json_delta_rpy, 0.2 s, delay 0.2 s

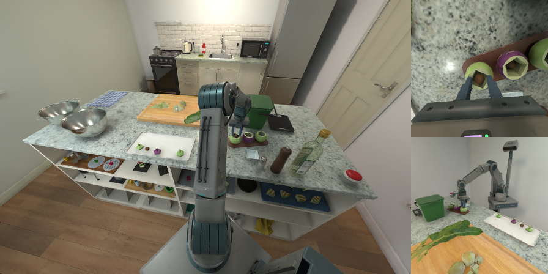R 316 -509 73, 0 1 -100, -80 -61 0, 34. Base. Head -45 42. Camera -17 91 638, 53 -52 -67, -70 -71 0

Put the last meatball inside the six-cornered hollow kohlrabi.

{"arm": {"position": {"x": 0.0, "y": -0.1, "z": 6.8}, "grip": 0.32}}
